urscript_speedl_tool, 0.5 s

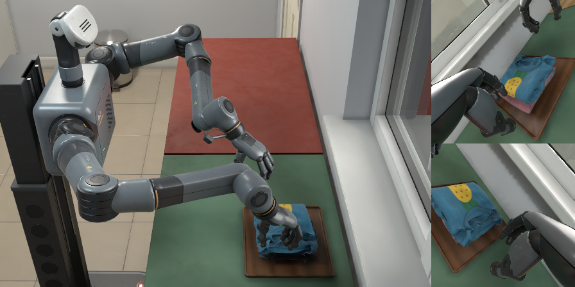R 139 1068 1061, -14 99 -5, 92 15 36, 45, tips 17 16 123, 26 78 124, 6 77 125, -15 78 121. L 97 1068 1331, 6 100 -4, -88 7 47, 46, tips 17 -16 123, 26 -78 125, 6 -78 125, -15 -78 121. Base. Camera 1224, -1 58 81, 100 1 0

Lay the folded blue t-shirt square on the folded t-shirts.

speedl(in_tool([0.000, 0.000, 0.000, 0.00, 0.00, 0.00]), a=5) # right
rq_move(134) # right
set_thumb([0.000, 0.000, 0.000]) # right
set_index([0.000, 0.000, 0.000]) # right
set_middle([0.000, 0.000, 0.000]) # right
set_ring([0.000, 0.000, 0.000]) # right
speedl(in_tool([-0.027, -0.041, 0.022, 0.30, 0.06, 0.47]), a=5) # left
rq_move(134) # left
set_thumb([0.000, 0.000, 0.000]) # left
set_index([0.000, 0.000, 0.000]) # left
set_middle([0.000, 0.000, 0.000]) # left
set_ring([0.000, 0.000, 0.000]) # left
set_base([0.000, 0.000, 0.000])
